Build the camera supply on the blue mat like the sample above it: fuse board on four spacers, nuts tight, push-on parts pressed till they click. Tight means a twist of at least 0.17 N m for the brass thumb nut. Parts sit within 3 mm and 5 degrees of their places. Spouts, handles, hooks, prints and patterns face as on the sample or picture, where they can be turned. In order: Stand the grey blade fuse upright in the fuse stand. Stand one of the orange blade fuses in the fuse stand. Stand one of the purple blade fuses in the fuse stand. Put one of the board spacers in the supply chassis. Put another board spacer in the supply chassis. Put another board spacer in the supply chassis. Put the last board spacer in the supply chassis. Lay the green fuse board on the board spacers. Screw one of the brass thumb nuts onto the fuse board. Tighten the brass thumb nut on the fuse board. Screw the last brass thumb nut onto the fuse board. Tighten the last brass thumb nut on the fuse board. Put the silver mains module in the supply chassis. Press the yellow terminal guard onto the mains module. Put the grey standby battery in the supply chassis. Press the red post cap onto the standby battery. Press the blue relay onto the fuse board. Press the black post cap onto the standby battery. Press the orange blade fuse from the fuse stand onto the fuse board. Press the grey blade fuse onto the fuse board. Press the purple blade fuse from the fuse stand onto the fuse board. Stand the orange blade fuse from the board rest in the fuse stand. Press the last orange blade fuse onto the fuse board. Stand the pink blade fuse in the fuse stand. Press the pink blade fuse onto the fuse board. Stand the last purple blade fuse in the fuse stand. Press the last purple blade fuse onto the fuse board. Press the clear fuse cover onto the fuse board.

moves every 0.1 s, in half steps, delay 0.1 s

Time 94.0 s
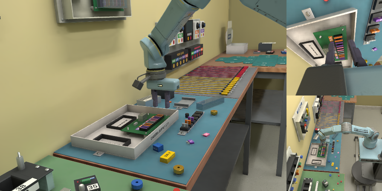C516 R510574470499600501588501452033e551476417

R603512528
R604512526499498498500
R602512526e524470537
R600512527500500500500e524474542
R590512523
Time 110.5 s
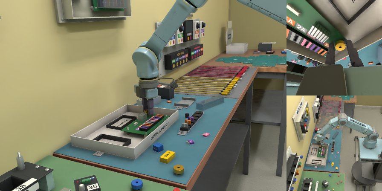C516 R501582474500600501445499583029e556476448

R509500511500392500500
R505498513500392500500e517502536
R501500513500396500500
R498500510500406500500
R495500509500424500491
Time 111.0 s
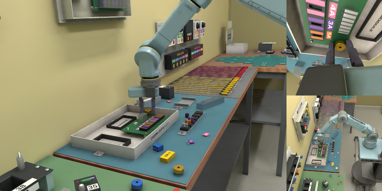C516 R503582477500600501400500498029e561477459

R497500503500456500500
hold
R500500500
hold
hold
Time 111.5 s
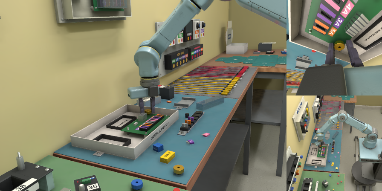C516 R502582477500600501404500470029e562478463

hold
hold
R502500499500504500500
R501500497500532500496
R502500495500562500500
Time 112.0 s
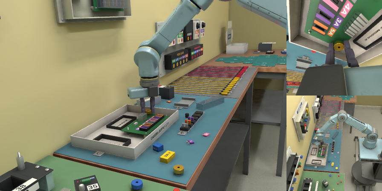C516 R502582477500600501403500475023e562478463

R501500491500586500500
R498500490500602500500
R496500491500608500500
R494500492500608500500
R493500494500606500500
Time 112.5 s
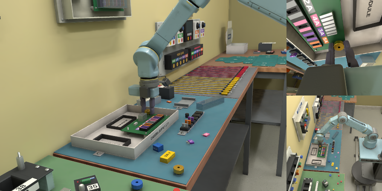C516 R502582475500600501419500559022e559476455

R491500495500608500500e478506453
R490500498500608500500
R491500499500608500500
R490500502499608498500
R491500504499608498500
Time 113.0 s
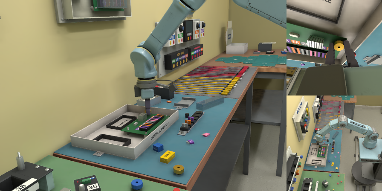C516 R499582474500600501509499600022e553478443

R492500506500608500500
R492500508500606500500
R495500509500606500500
R496500510500606500500e480526463
R498500512500608500500
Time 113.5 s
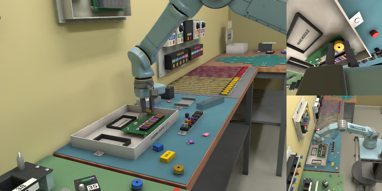C516 R497582475500600501589500545022e548483434

R500500511500608500500
R503500512500608500500
R505500511500608500500
R507500510500608500500
R508500509499606498500
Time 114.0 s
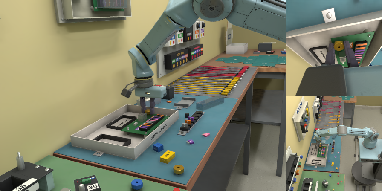C516 R497582478500600501584501446022e544490425

R509500507499606498500
R511500506500608500500e486534467
R512500503500608500500
R512500502500606500500
R511500500500594500500
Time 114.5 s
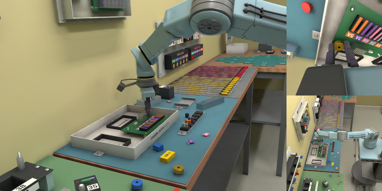C516 R499582479500600501498501400022e541499417

R508500499500576500500
R504500500500544500500
hold
R501500502500502500500
hold
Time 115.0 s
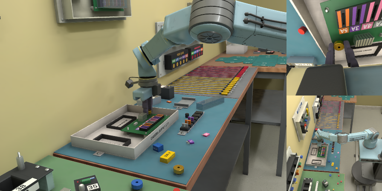C516 R500582479500600501453500412022e539503412

R501500502500498500510
R502500504500498500506
R502500506500494500500
R499502503500468500500
R494500502500436500500
R490500502500412500500e506478524
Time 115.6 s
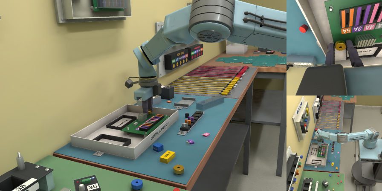C516 R501582480500600501462501407029e540502413

R487500501500398500500
R487500499500394500500
R488498497500392500500
R490500491500392500500
R489500489500392500500
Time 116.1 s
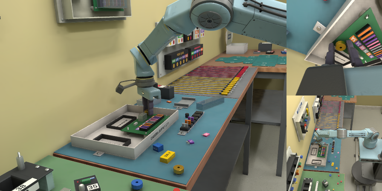C516 R498582480500600501552501415029e542495421

R493500488500394500500
R495500489502394499500
R499498487502392499500e513476521
R501500487500392500500e514478522
R503500488500394500500
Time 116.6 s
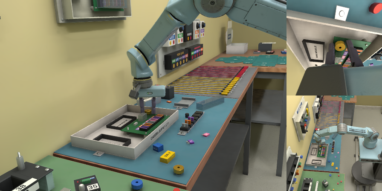C516 R496582477500600501600500501029e546487428

R506500489500394500500
R508500488500392500500
R509500492500392500500
R512500493500392500500
R514498496500394500500
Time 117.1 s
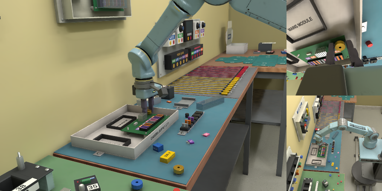C516 R498583474500600500551500586029e550481437

R513500499502394499500
R513500501500392500500
R512500503500392500500
R512500508500392500500e518492538
R510500509500394500500e517496536
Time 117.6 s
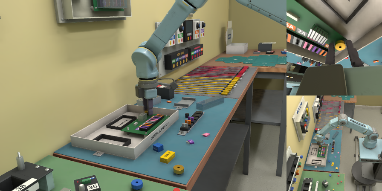C516 R501582474500600501453500588029e556477448

R508500509500392500500e520498542
R505500513500392500500e519502544
R504500514500396500500e518504542
R498500512500408500500e513508536
R495500509500422500491e510510528
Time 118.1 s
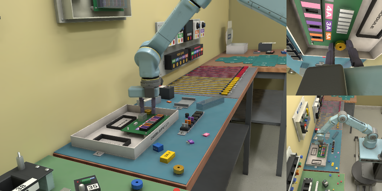C516 R503583476500600501400500507029e561477459

R495500504498454501500e505506517
hold
R502500499500500500500
R502500499500506500500
R501500497500534500496
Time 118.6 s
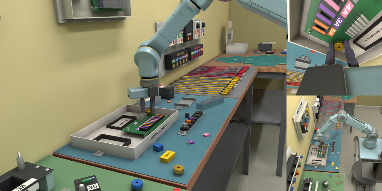C516 R502583477500600501405500470023e562478463

R502500495500566500500
R501500491500588500500
R501500491500602500500
R498500490500608500500
R496500491499608498500
